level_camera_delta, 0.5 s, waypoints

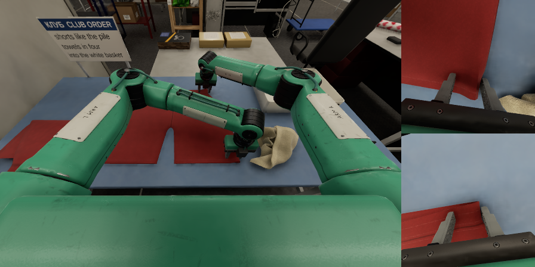R 22 509 670, -6 95 30, 100 6 1, 49. L 138 512 245, -4 100 0, 100 4 1, 46. Base. Head 0 55. Camera 526, 0 82 57, 100 0 0

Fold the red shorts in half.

R491503500500498500486 L492503500499500501489 B500500500
